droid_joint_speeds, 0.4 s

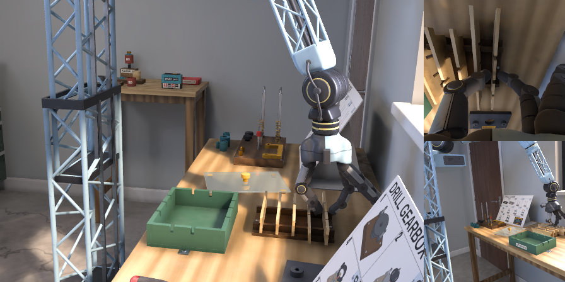R joints 43 83 10 72 -19 22 -24, 678 -431 61, 8 0 -100, 100 1 8, 12, tips 0 -19 176, 30 123 158, 0 17 178, -30 123 158. Torso joints 912. Camera 607 -1576 516, -17 95 -26, 98 18 2

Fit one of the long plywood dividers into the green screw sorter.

[0.00, 0.01, 0.00, -0.01, 0.00, 0.00, 0.00, 1.00, 0.000, 0.015, 0.000, 0.000, 0.000, 0.000, 0.000, -0.019, -0.001, 0.000, 0.000, 0.000, 0.000]
